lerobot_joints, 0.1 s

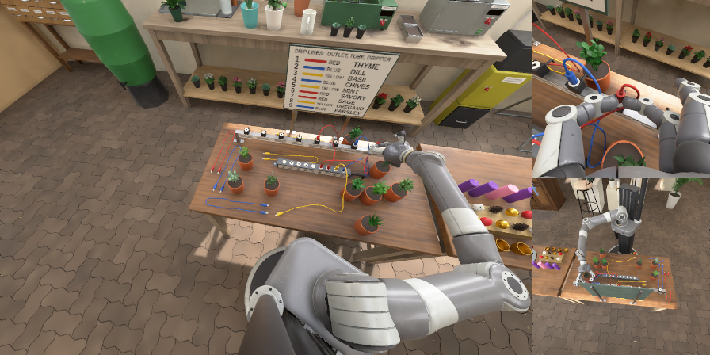R joints 55 101 88 90 102 -40 -98, 814 62 134, 59 56 -58, 72 -70 5, 5, tips 0 -17 159, 30 95 176, 0 12 162, -30 116 164. Torso joints 746. Base. Head 35 61. Camera -6 194 858, 40 28 -87, 57 -82 0
{"j1.pos": 55.2, "j2.pos": 100.9, "j3.pos": 87.8, "j4.pos": 90.1, "j5.pos": 101.7, "j6.pos": -39.8, "j7.pos": -98.4, "grip.pos": 4, "thumb_x.pos": 0.0, "thumb_y.pos": -16.8, "thumb_z.pos": 159.1, "index_x.pos": 30.3, "index_y.pos": 94.6, "index_z.pos": 176.1, "middle_x.pos": 0.0, "middle_y.pos": 11.8, "middle_z.pos": 162.0, "ring_x.pos": -30.3, "ring_y.pos": 116.0, "ring_z.pos": 163.7, "t1.pos": 746.1, "forward.pos": 0.0, "left.pos": 0.0, "turn_left.pos": 0.0, "pan.pos": 35.1, "tilt.pos": 60.8}

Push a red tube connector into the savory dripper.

{"j1.pos": 54.3, "j2.pos": 102.7, "j3.pos": 89.9, "j4.pos": 86.9, "j5.pos": 108.7, "j6.pos": -43.9, "j7.pos": -106.9, "grip.pos": 0, "thumb_x.pos": 0.0, "thumb_y.pos": -0.5, "thumb_z.pos": 148.6, "index_x.pos": 30.3, "index_y.pos": 94.6, "index_z.pos": 176.1, "middle_x.pos": 0.0, "middle_y.pos": -14.1, "middle_z.pos": 143.6, "ring_x.pos": -30.3, "ring_y.pos": 113.4, "ring_z.pos": 165.2, "t1.pos": 746.0, "forward.pos": 0.0, "left.pos": 0.0, "turn_left.pos": 0.0, "pan.pos": 35.1, "tilt.pos": 60.8}
